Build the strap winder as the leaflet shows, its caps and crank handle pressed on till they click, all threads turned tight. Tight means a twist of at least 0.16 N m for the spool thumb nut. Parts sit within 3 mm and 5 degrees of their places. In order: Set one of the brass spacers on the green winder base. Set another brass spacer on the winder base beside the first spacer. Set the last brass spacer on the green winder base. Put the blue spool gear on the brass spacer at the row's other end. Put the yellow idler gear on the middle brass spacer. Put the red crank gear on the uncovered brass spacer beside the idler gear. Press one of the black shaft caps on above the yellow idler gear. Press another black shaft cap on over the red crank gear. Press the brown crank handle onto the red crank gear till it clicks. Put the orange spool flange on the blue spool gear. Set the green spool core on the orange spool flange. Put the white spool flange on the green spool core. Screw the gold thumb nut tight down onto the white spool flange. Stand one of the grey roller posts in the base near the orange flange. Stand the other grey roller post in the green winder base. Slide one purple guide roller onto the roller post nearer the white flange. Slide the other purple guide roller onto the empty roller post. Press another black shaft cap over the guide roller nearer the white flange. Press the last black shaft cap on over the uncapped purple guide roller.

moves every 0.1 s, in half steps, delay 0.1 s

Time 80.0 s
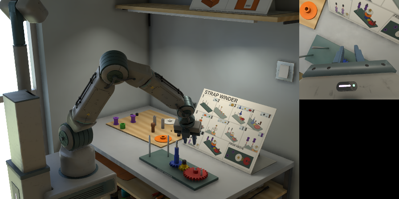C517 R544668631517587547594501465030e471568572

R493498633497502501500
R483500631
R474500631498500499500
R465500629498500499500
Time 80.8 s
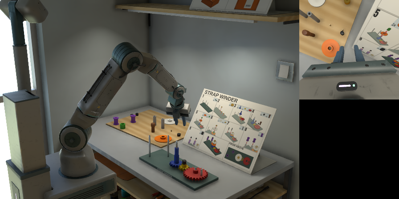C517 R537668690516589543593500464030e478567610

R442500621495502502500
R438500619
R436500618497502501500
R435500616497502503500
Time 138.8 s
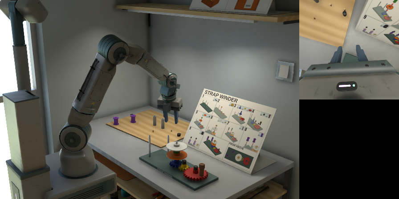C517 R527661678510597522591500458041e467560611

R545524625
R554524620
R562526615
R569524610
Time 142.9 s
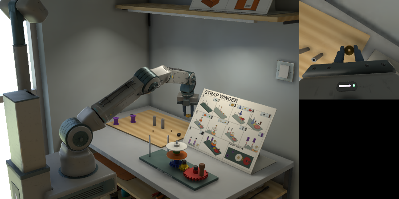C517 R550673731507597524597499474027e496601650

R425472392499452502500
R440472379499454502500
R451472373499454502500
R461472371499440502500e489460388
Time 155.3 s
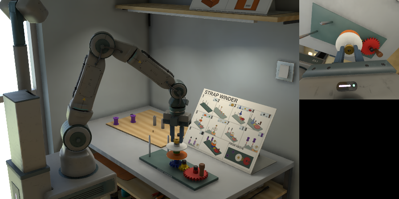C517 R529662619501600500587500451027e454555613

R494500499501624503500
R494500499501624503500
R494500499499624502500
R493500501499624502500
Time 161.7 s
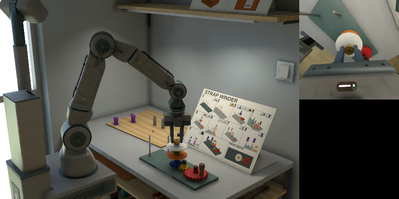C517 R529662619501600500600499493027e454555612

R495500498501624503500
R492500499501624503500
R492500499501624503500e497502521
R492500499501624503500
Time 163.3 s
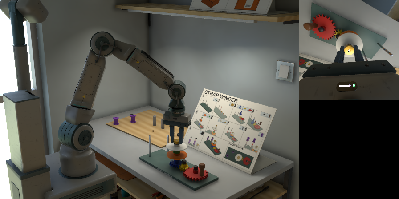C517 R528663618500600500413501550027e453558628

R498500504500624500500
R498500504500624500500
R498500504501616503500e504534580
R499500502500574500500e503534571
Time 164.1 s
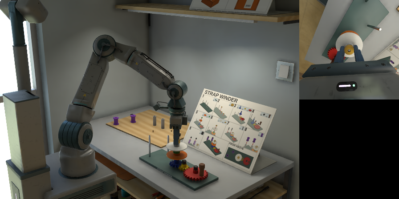C517 R528662619500600500518500598027e454565646

R499500502500400500500
R499500497500376500500
R499500497502376501500
R500500500502376501500
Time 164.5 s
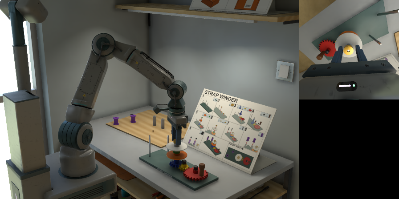C517 R528663619500600500462500592038e453561639

R500498500501376498500
R500498500501376498500
R500500500500376500500
R502500501500376500500
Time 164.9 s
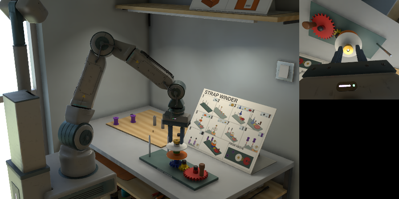C517 R528663619500600500404500528038e453558629

R500500500502378501500
R498498499502378501500
R500500500500376500500
R500500500500376500500
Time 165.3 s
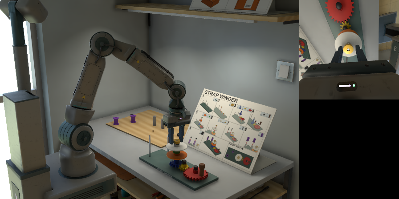C517 R528663619500600500418500442038e454557623

R500500500500376500500
R500500500500376500500
R500500500502376501500
R500500500502376501500
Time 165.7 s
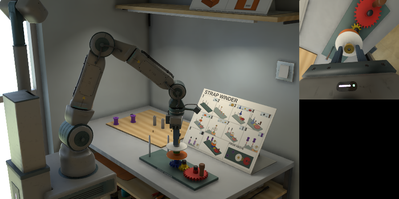C517 R528663619500600500495500400038e454556619

R500500500501378498500
R500500500501378498500
R500498500500376500500
R500498500500376500500
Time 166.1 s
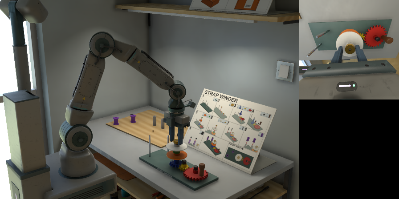C517 R528663619500600500574500433038e454555615

R500500500500376500500
R498500499500376500500
R500500500500376500500
R500500500500376500500
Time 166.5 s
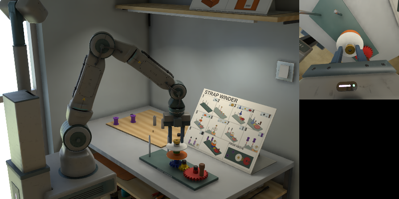C517 R528663619500600500599500517038e454555612

R500500500500376500500
R500500500500376500500
R500500500500386500492
R500500500500426500500
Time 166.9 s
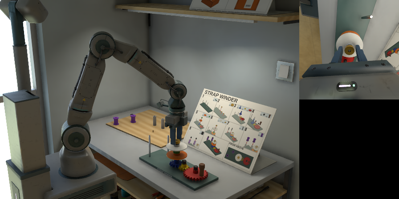C517 R528663619500600500558500582038e455555610

R500500500502472501492
hold
R500500500501508498500
R500500500501548498500
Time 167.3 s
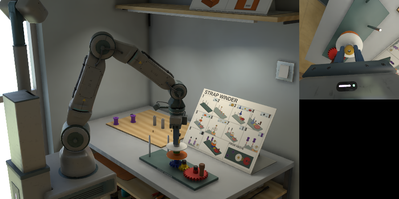C517 R528663619499600500517500598027e455555609

R500500500500592500492
R500500500500616500500
R500500500500620500500
R499500497500620500500e499500517
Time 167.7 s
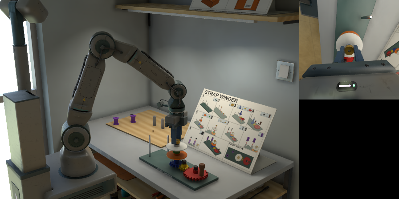C517 R528663619500600500566500575027e455555610

R497500497500620500500
R497500497500620500500
R495500496500620500500
R495500496499620502500
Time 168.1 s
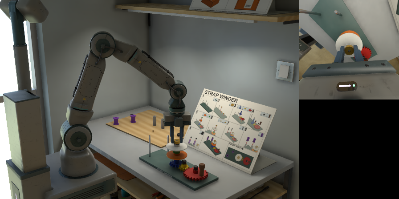C517 R529663619500600500600500498027e454555614

R493500497499620502500
R493500497499620502500
R491500496501620503500
R490500498501620503500
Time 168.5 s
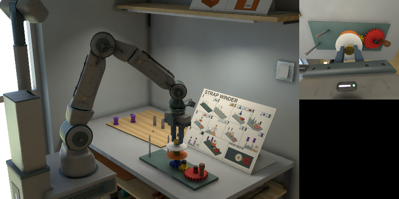C517 R529663619501600500571500430027e454555616

R490500498501620503500
R489500500501620503500
R488502501501620503500e498504523
R488502501501620503500
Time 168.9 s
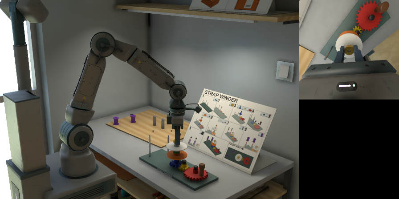C517 R529663619501600500492500400027e454556619

R490502502501620503500
R489502504503620503500
R490502507503618503500
R492502508501618503500
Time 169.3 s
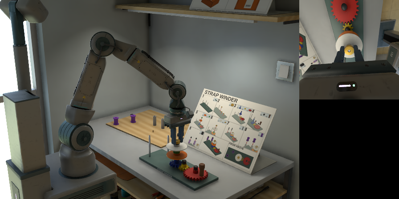C517 R529663618501600499413500451027e454557624

R492502508501620503500
R494502508502620501500e497510536
R497502507502620501500
R497502507502618501500
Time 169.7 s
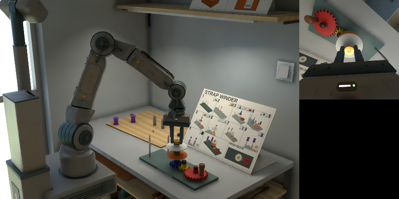C517 R528663618500600499406501535027e453558630

R498502505502616501500
R499502506502596501500
R500502504502574501500
R500502504502556501500
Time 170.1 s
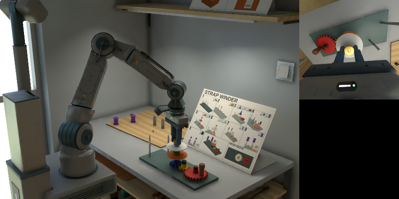C517 R528663618500600499459501591027e453561638

R500502504502546501500
R500502504502536501500
R501502503500532500500
R499502502500522500500
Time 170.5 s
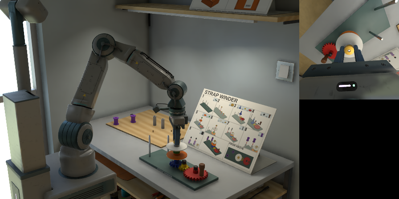C517 R528663619500600500491500600028e453563642

hold
hold
R499502502502502501510
hold
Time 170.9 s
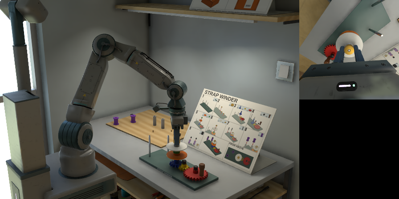C517 R528663619500600500499500600028e454563643

hold
hold
hold
hold
R499482508
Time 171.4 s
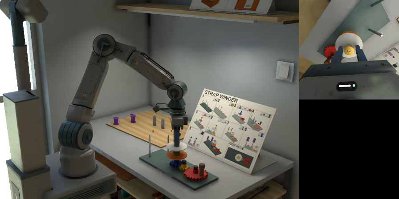C517 R528663619500600500500500600038e454563643

R497466523500500500492
R493472560500498500500e469508534
R490488601500492500500e467530575
R490500605498462499500e470524561
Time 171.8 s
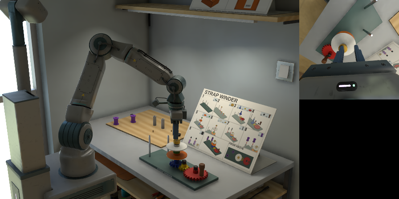C517 R527658627500600501499499600030e450563645

R491504590500432500500
R490508592502418501500
R489512613502418501500
R485516631500422500500
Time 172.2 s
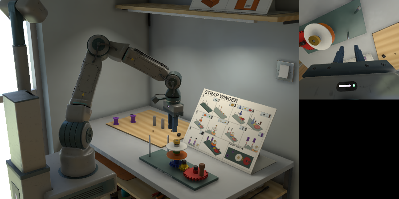C517 R525659648500600500454500589030e445565653

R486516634500426500500
R487516637501430498500e502518525
R486516638503430499500
R486516638502430501500
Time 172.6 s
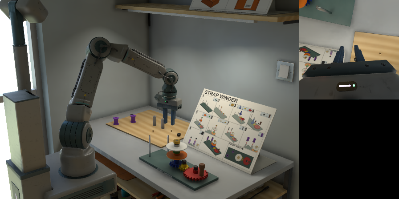C517 R523662673500600499418500558030e444568657

R487516637502430501500
R487516632502426501500
R487516621503422499500
R490514601503418499500
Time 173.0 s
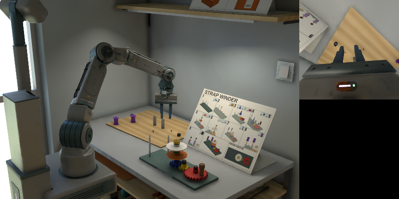C517 R521666702500600500400500508030e447576666

R493514584500424500500
R494514583500450500500
R491520588502478501500
R491524575
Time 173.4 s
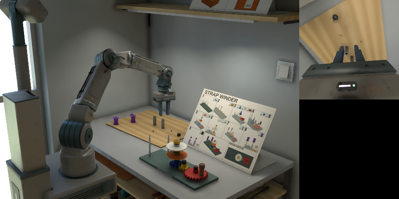C517 R519669725500600499410500457030e451584672

R495524550
R498514523
hold
R500500500
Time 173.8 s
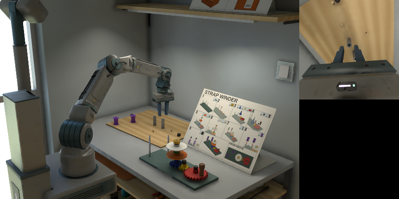C517 R518673734499600500410499456030e454592678

hold
R500504500
R501522498
R502540496
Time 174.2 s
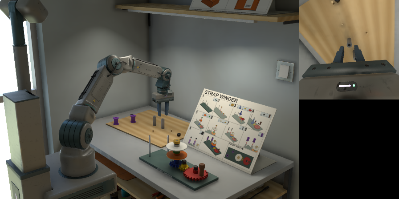C517 R518674734499600500410500457030e454592678

R502552496
R499546497501500498500
R499530497
hold
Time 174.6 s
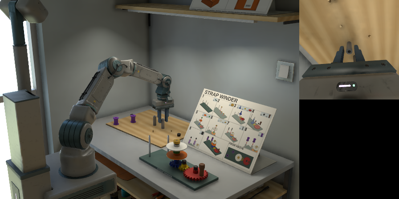C517 R518684733500600500410500457030e454595679

hold
R501498498500500500495
hold
hold
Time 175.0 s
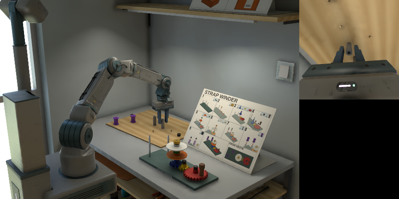C517 R518684733500600500410500457025e454595680

R500500500500500500495
hold
R500500500500500500495
hold
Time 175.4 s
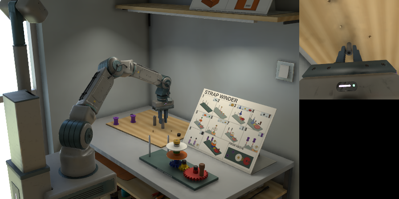C517 R518684733500600500410500457016e454595680

R500500500500500500495
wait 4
R501480498
R500460489
R502450457
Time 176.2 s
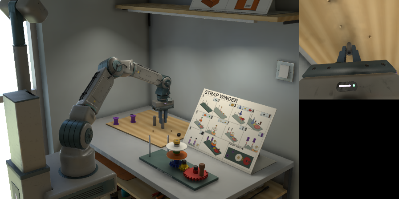C517 R518683733500600500410500457016e454594679

R503450420
R506452393499498502500e478428446
R505456380
R504462377498498499500
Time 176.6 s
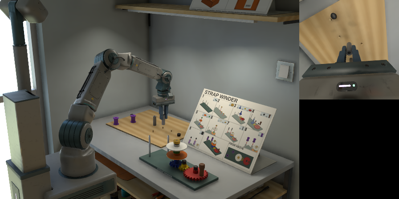C517 R518673719500600501410500456016e451582671

R505462375498498499500
R506462373
R506464373
R506464373499498502500
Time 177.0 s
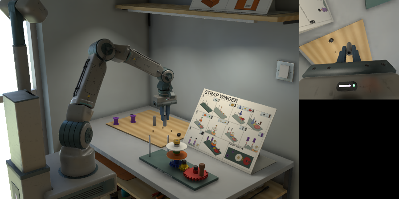C517 R519666696500600500411501455016e447569656

R506464373
R505466375
R505468380498498499500
R505474391
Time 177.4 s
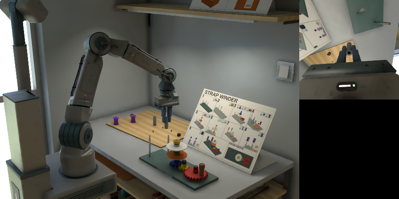C517 R520657666500600501411500454016e445559640

R504482403
R504494427
R502502451
R502504477
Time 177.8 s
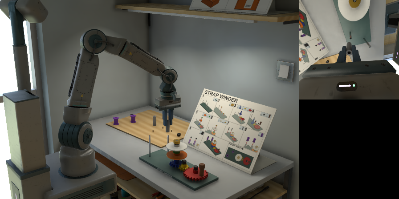C517 R520653646500600500412500453016e443555629

R501502492
hold
hold
hold
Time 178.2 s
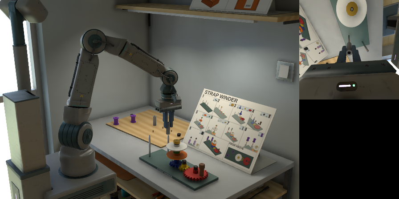C517 R521654642500600500412500453016e444555628

hold
R501504498
R501508498
R501514498
R501520498
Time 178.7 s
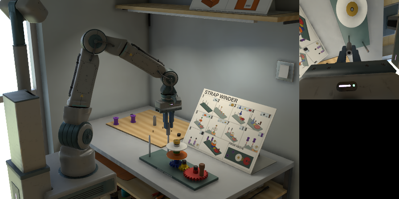C517 R521655642500600500412500453016e444555628

R501536498
R500550500
R500562500
R500568500
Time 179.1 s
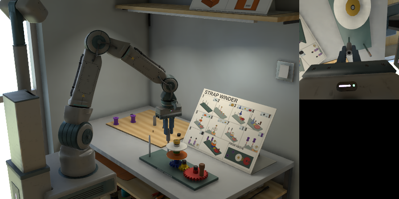C517 R521664642500600500412500453016e447557632

R500572500
R501570503
R500558500
R500542500
